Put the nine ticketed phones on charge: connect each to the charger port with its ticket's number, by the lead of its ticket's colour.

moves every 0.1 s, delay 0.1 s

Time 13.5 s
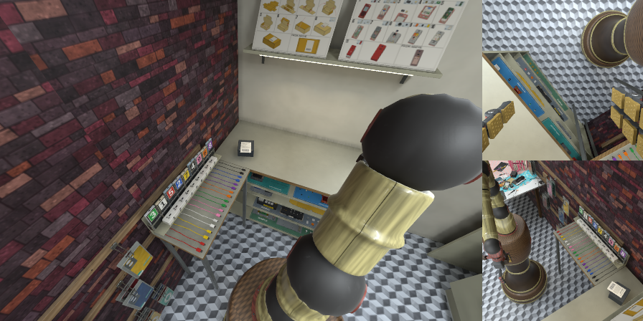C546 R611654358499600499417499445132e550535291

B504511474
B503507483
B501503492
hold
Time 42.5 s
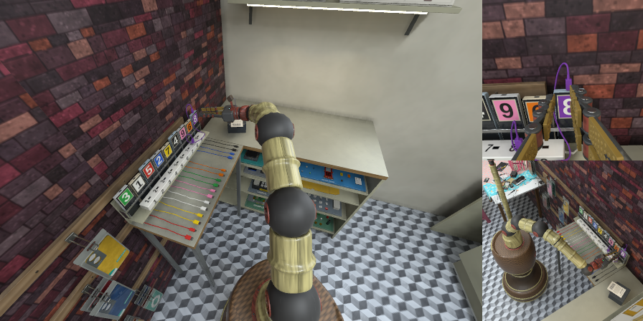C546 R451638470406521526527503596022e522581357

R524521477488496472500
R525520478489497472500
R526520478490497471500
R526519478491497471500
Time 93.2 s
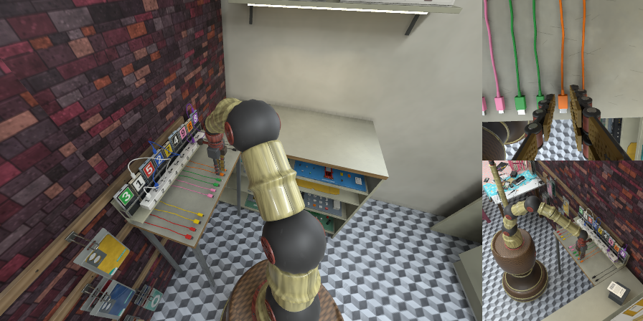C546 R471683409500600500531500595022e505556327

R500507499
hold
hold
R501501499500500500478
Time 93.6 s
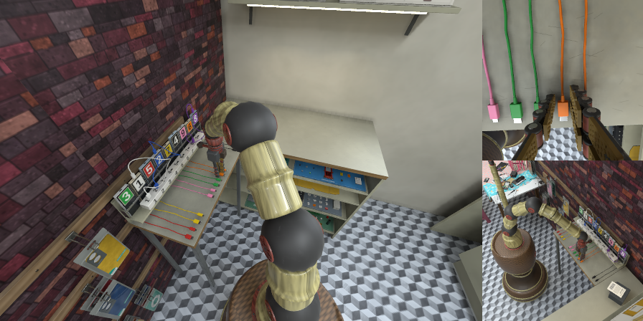C546 R470686409500600500532500595022e504558329

hold
hold
hold
hold
hold
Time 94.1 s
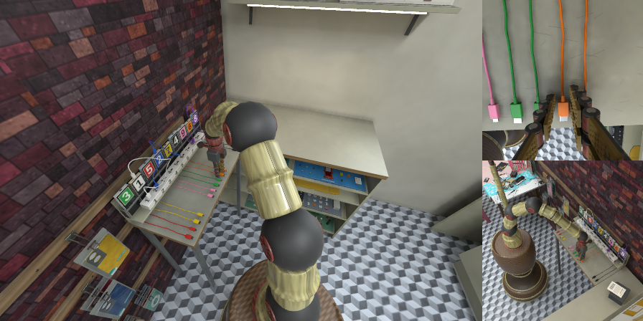C546 R470686409500600500532500595020e504558329

R501500500
hold
hold
hold
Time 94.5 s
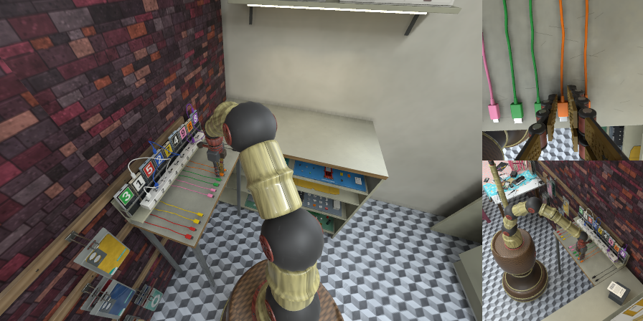C546 R470686409500600500532500595015e504558329

R501495500
R501486500
R499473501501500504500
R495463502504500512500
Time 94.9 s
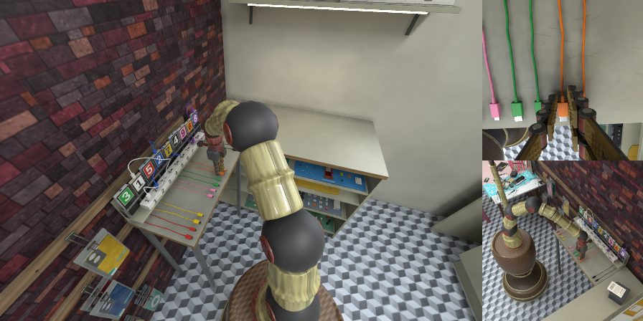C546 R470683409500600500532500595015e504557327

R489463505506500519500
R485469509508500525500
R480476513508499529500
R478481515509500530500
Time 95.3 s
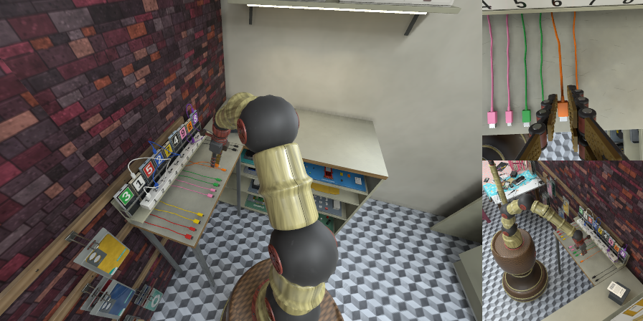C546 R464670413471595510532500595015e511550320

R477482516510500530500
R477482515510500530500
R477481515510500530500
R477481515510500530500
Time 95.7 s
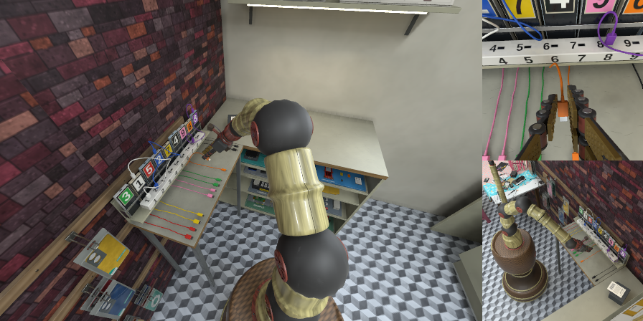C546 R454663419435573521531501595015e518552319

R476481515510500530500
R476480516510501530500
R475483515510501531500
R473488513510500531500
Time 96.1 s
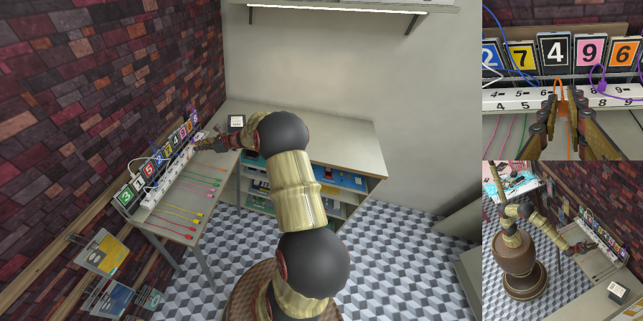C546 R444655426412537529532500595015e519561325

R470498508509500527500
R467508500507501520500
R470513490504501512500
R479511483
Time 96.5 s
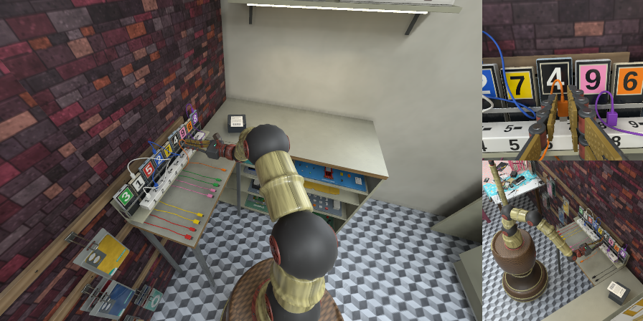C546 R431656428405503532532500595015e515576335

R490506483
Re497509496
R500501497
hold
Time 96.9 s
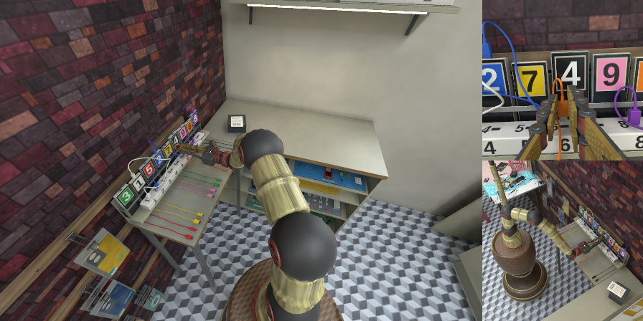C546 R428659424405500532532500595015e511579335

hold
hold
hold
R500497498
hold
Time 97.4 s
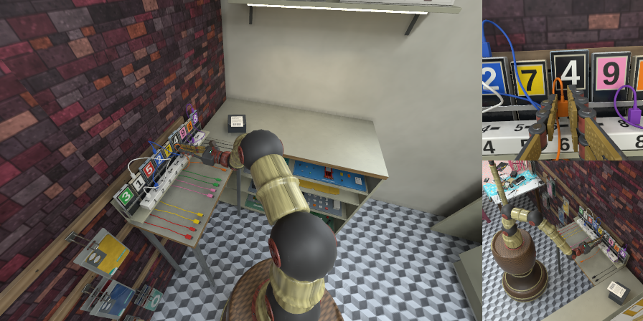C546 R428659424405501532532500595015e511579334

hold
hold
R501501499501500500500
R501505500
R501507499
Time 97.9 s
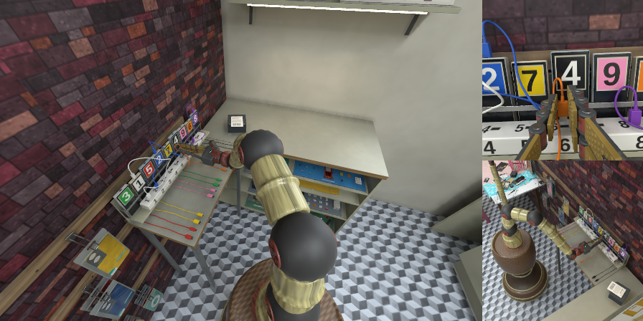C546 R427659424405501532532500595015e511580334

R501506499
R501503498
hold
hold
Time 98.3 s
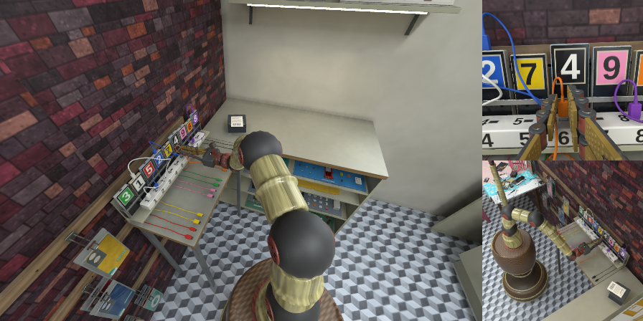C546 R428662424405500532532500595015e511581336

R501503500500501499500
R502505500
R502506500
R502507500499500498500
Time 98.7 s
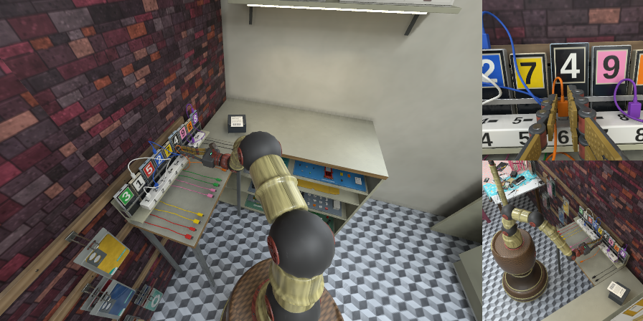C546 R428662425406500533533499594015e511582336

R501508499
R501509498
R501510497499500498500
R501507497
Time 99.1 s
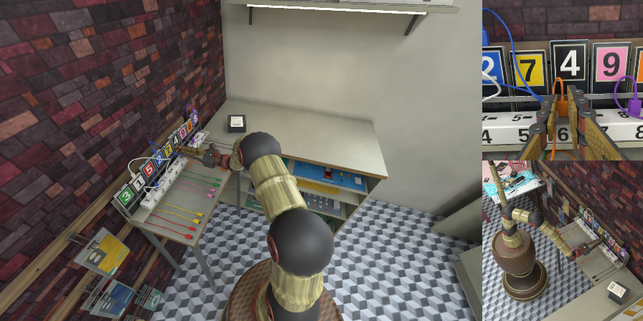C546 R427664425405500533533499595015e510583337

R501508497498500498500
R501507497
R501502498499500499500
R500497499500500500500
R500496499
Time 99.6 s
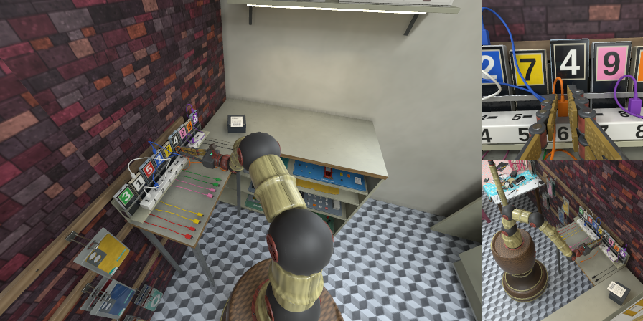C546 R427664425405500532532499595015e510583338

hold
hold
R501496499500500501510
R501496499500500501507
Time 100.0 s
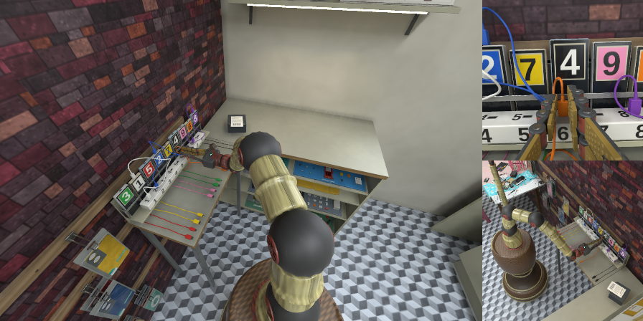C546 R428663424405500532532499595015e511582336

hold
hold
hold
hold
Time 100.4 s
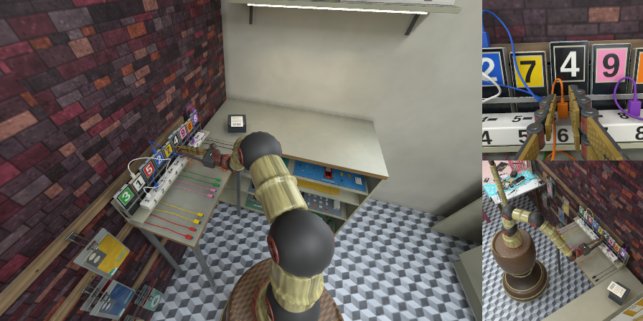C546 R428663424405499532532499595022e511582336

R504499497
R513497494
R524494491499500497500
R533491490498500491500
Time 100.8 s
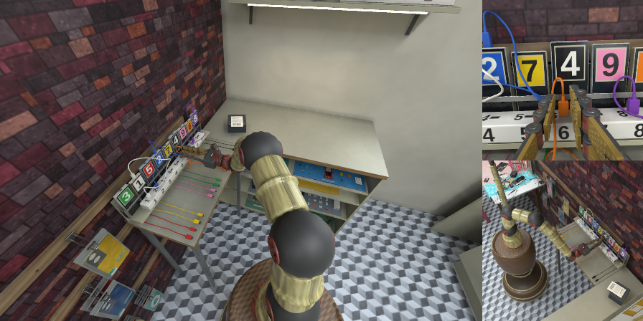C546 R430663423405499532532500595022e512582335

R534489489496499484500e519470477
R532489490493499478500e516465469
R531490492491499474500
R530490492491500472500
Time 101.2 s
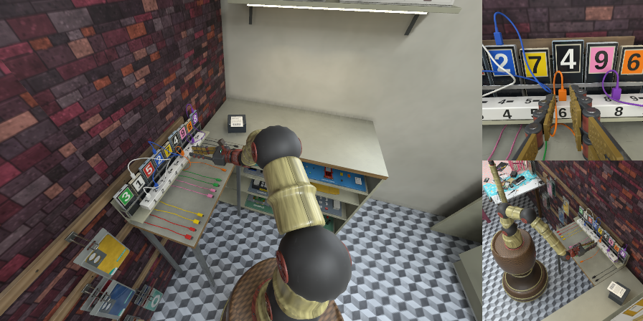C546 R443660419407520531532499595022e519570326

R531491493492500471500
R531489493492499471500
R531489493492499471500
R531490493492499471500
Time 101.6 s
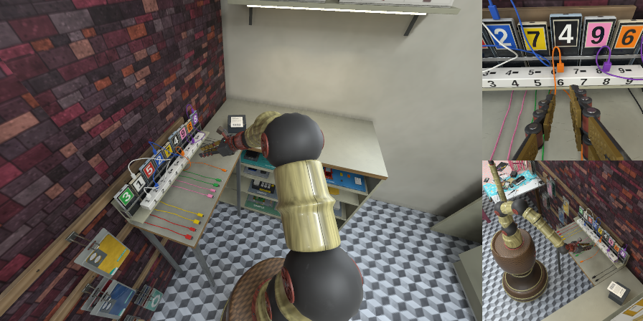C546 R456657416422558525530499595022e522554315

R532492492492500472500
R533495493492500472500
R533501494491499471500
R531509496491499471500
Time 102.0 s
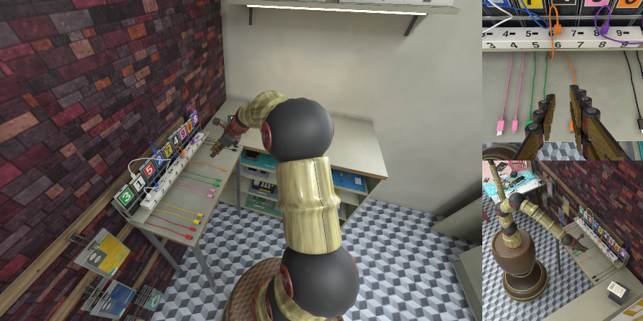C546 R469654413451586516529498596022e521546310

R525518499491499472500
R518526501492499473500
R511528503494499478500
R504526503497500487500
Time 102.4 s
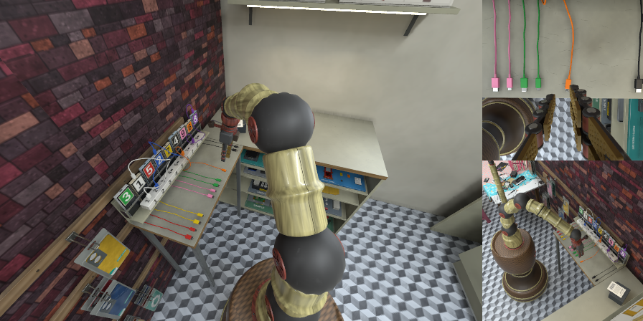C546 R480661412488599503527500596022e515548318

R501517502499500494500
hold
R501500499500500500500
hold
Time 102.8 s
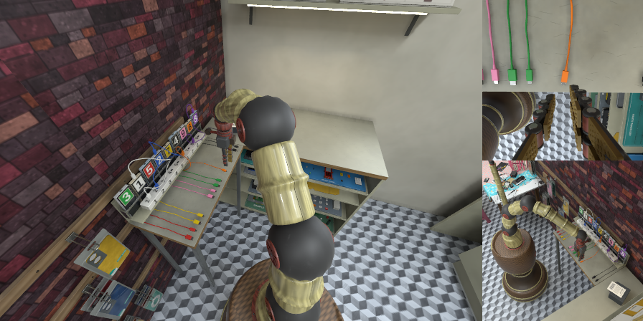C546 R481669413500600500527500596022e511552323

hold
hold
hold
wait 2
R496504501500503500497
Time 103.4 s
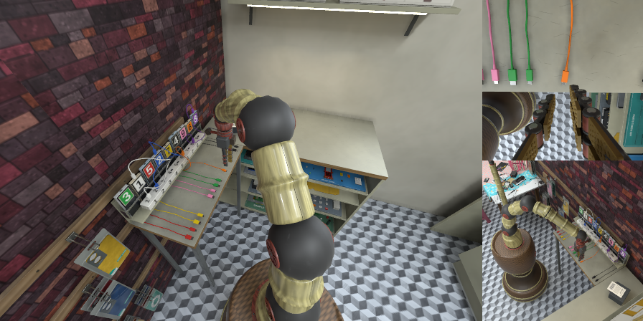C546 R481669413500600500527500596022e511552324

R492511504500506500500
R487519507500509500500
R484523509500511500500
R485526507500510500500
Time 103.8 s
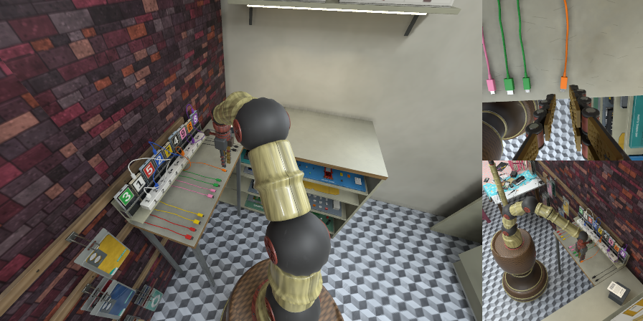C546 R478674415500600500534500594019e509555327

R489527505501508501500
R495521502
R499514500
R501506499
